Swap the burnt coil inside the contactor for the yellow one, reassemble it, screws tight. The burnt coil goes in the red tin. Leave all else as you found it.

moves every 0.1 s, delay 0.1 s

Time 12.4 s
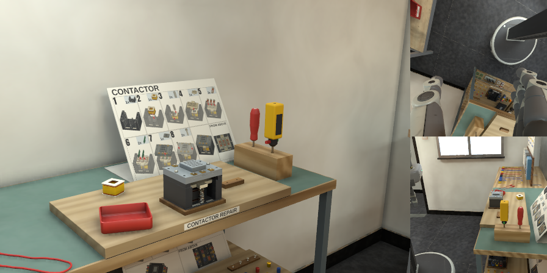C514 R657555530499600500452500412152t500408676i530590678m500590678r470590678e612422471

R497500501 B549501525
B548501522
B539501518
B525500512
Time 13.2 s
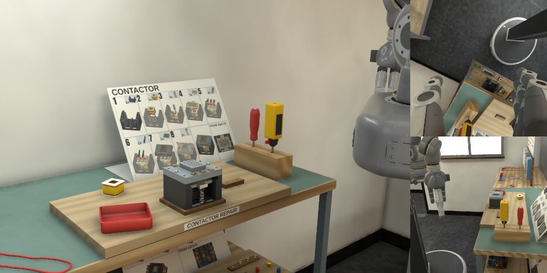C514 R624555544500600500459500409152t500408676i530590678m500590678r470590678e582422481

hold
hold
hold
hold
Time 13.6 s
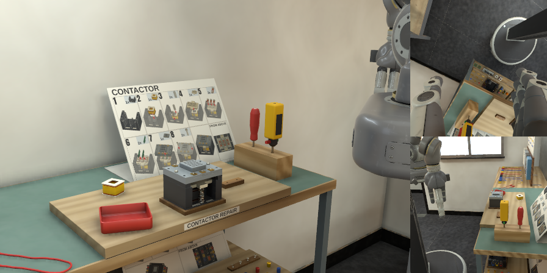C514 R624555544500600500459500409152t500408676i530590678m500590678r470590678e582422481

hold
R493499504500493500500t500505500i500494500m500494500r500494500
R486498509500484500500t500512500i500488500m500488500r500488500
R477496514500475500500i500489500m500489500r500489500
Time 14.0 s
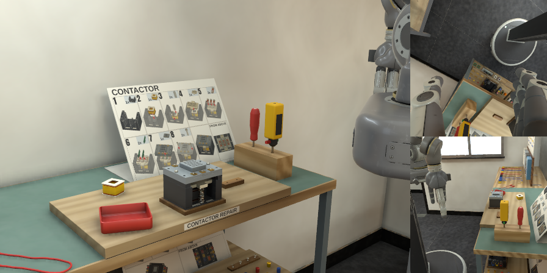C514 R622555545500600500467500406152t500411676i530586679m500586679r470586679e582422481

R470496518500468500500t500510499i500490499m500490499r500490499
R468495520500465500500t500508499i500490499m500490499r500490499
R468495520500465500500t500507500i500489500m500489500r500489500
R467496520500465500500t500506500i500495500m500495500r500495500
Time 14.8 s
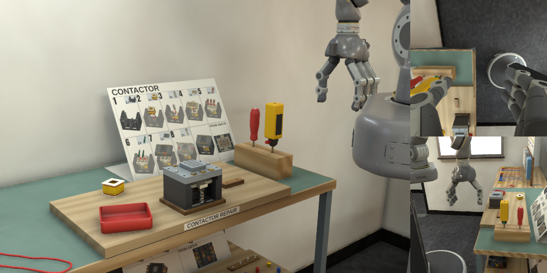C514 R594551562500600499565499424111t500431676i530565678m500565678r470565678e580424483

R467498519501466501500t500503499i500499500m500499500r500499500
R468500519500466500500t500504499
R468500520500465500500t500507500i500497500m500497500r500497500
R468501520500465501500t500499500i500501500m500501500r500501500
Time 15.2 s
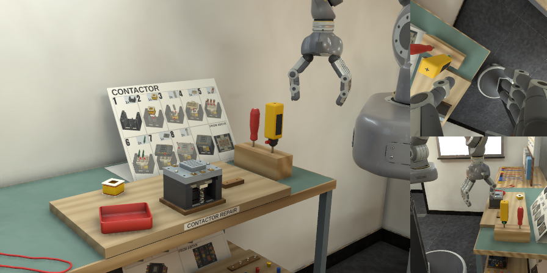C514 R580551571501600500595499469105t500435676i530563678m500563678r470563678e578428488

R468501520500465501500t500499500
R469502520501465500500
R468502519501466500500e499514515
R468502519500466501500
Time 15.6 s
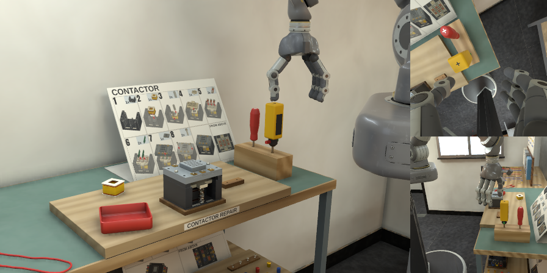C514 R566552580501600500597499523104t500435676i530563678m500563678r470563678e576433494

R470502519500467501500
R476502515501473500500
R482501510501481500500
R491500505500490501500
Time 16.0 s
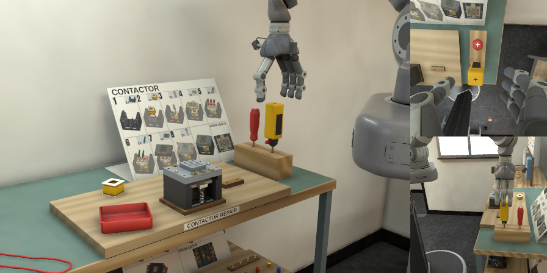C514 R553553588501600500577500564105t500435676i530563678m500563678r470563678e575440501

hold
R500500500
hold
hold
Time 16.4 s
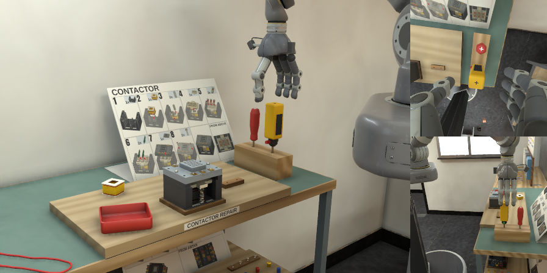C514 R552552589500600500573500568105t500435676i530563678m500563678r470563678e575442502

hold
R504508496501505500500t500509500i500492500m500492500r500492500
R506517491501508500500t500512500i500489500m500489500r500489500
R504525493501505500500i500489500m500489500r500489500
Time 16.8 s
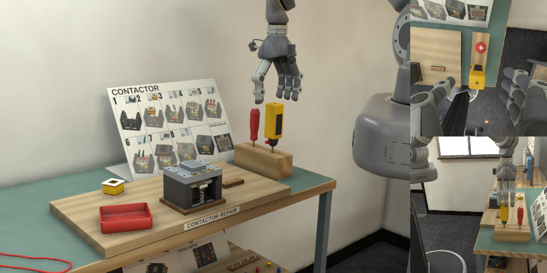C514 R553555587500600500576500564098t500438676i530560678m500560678r470560678e574441502

R502532498t500507500i500488500m500488500r500488500
R500538501t500504500i500495500m500495500r500495500
R500541500t500504500i500495500m500495500r500495500
R500539499
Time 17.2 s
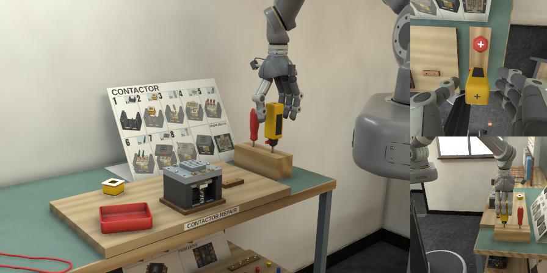C514 R554570587500600500578500562078t500447676i530548678m500548678r470548678e573446505

R500535499t500504500e500517513
R500527500t500502500e501514510
R501519500t500510499i500495499m500495499r500495499e500510506
R500509500t500503500i500498500m500498500r500498500e499505503
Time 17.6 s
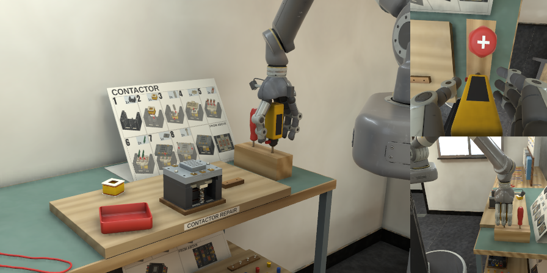C514 R554584586500600501578500562073t500450676i530546678m500546678r470546678e573453510

Rt500510498i500495499m500495499r500495499e499501501
R501499501501501499500t500498500i500502500m500502500r500502500
R504499503502501497500
R506498505504500495500t500495501
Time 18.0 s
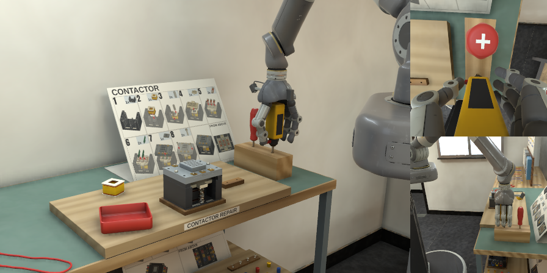C514 R554586587501600502579498562065t500455675i530543678m500543678r470543678e572455511

R507498505504500495500t500497500
R508499505504500495500
R507499506504500495500
R502499503t500502500
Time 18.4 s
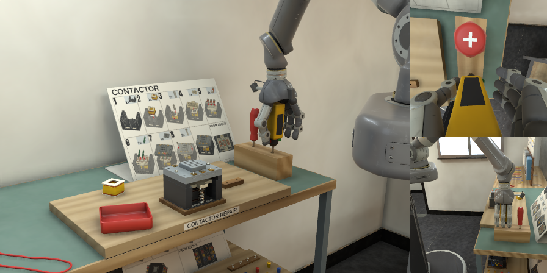C514 R557585589508599507578489561072t500450676i530545678m500545678r470545678e569454509

hold
Rt500504500
Rt500505500
Rt500506500
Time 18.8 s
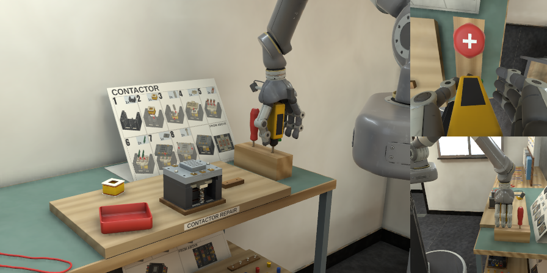C514 R557585589510599508578487561073t500449676i530545678m500545678r470545678e567454509

Rt500501500i500496500m500496500r500496500
R498496498498500502500i500488500m500488500r500488500
R495492495496501505500t500499500
R493492494495502506500i500488500m500488500r500488500
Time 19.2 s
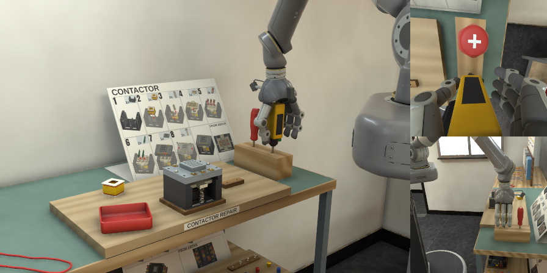C514 R557584589508599506578490561066t500449676i530539678m500539678r470539678e568453509

R492494494495502506500i500489500m500489500r500489500
R493497495497501504500t500509499i500498499m500498499r500498499
R497499497498501502500t500503500i500498500m500498500r500498500
R499500498499500501500t500511500i500497500r500497500
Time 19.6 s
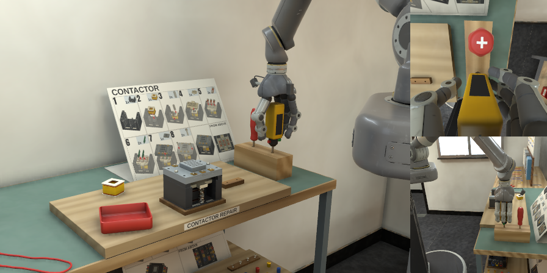C514 R554581586501600501580499560054t500452676i530529677m500530678r470529677e572452509

R500500500t500512501m500501501
Rt500512500m500501500
Rt500512500
Rt500506498i500497499m500495499r500497499
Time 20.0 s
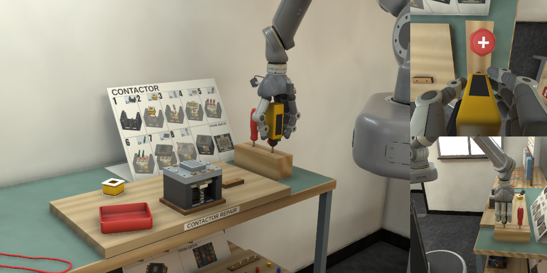C514 R554581586500600500580500560044t500464676i530526678m500531678r470526678e572452509

Rt500516495i500490498m500488498r500490498
Rt500502500i500500501m500499500r500500501
Rt500513497i500496499m500494498r500496499
Rt500523492i500493497m500487496r500493497
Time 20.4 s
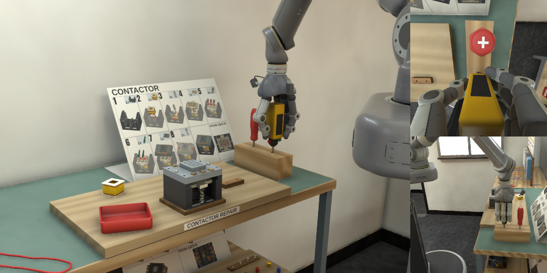C514 R554581586500600500580500560038t500469675i530522677m500531678r470522677e572452509

Rt500526490i500490496m500484495r500490496
Ri500491497m500482495r500491497
Rt500524490m500477493
R500499500t500525490i500493499m500473493r500494499
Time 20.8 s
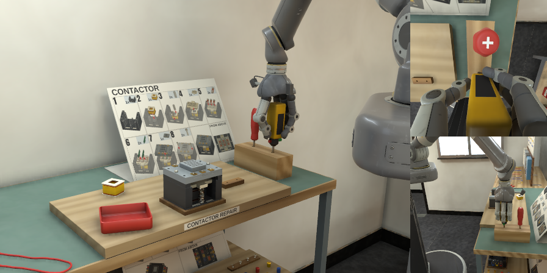C514 R553582586500600500580499560036t500474674i530516675m500533678r470515675e572452509

R500495500t500526490m500473492
R500490500m500472492
R500483500t500526489m500469490r500495499
R500477499
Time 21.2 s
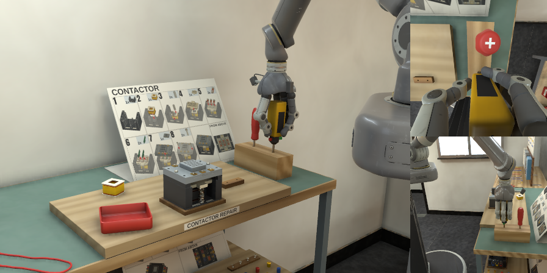C514 R553579586500600501580499560035t500476674i530513675m500535679r470513675e572452509

R500471499t500526489i500495498m500467490
R500467500
R499468498500499500500e506485490
R496472494499496500500
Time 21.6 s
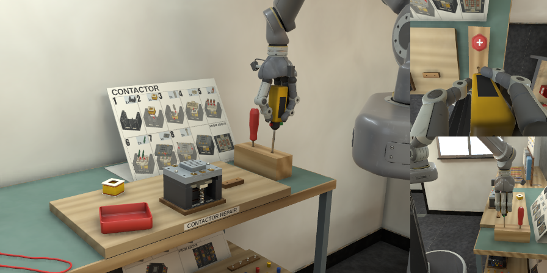C514 R553567586500600501580499560035t500477674i530512675m500535679r470511675e573446505

R491479488499492500500
R487485483500488500500
R483489477500484500500i500497500m500466489r500498500
R481490474500482500500
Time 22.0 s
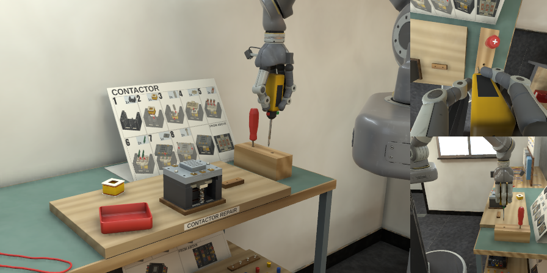C514 R549559580500600501570500571035t500477674i530512675m500535679r470511675e574439499

R481492474500482500500
R481494474500482500500
R481494474500482500500
R481494474500482500500
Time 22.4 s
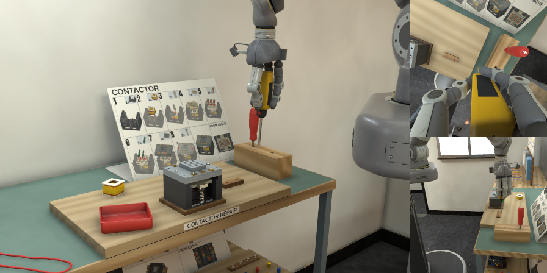C514 R540556569500600501547499588035t500477674i530512676m500535679r470511675e573433493

R481494474500482499500
R480495474499483499500
R481494474499483500500
R481494474500482500500m500465488
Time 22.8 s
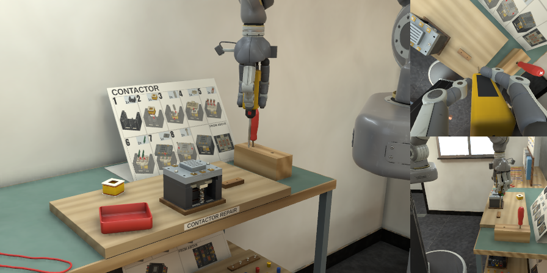C514 R531554557500600501521499598035t500477674i530512676m500535679r470511675e572428487

R481494474500482500500
R481494474500482500500e502494491
R481494475500482500500
R482494474500482500500
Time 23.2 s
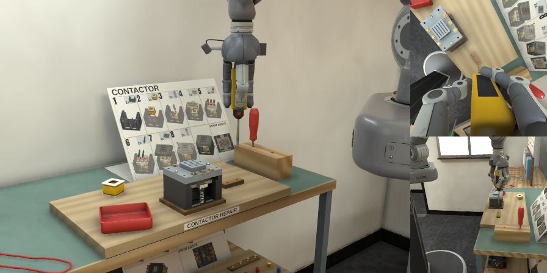C514 R523552546500600501493498600035t500477674i530512676m500535679r470511675e572425481

R481494474500482500500
R481495473499482500500
R480495474499482500500
R481495475500482500500
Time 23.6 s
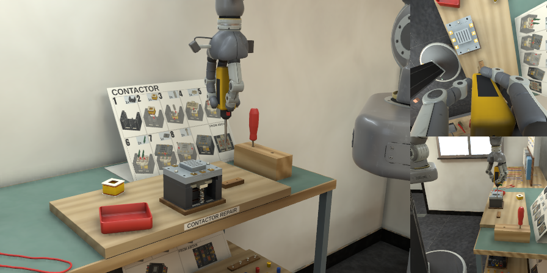C514 R514550534499600501465499594035t500477674i530512676m500535679r470511675e571422477

R481496475500483500500
R482498475500484500500
R486501480500487500500t500525489i500498499m500465487r500499500
R491504487500491500500
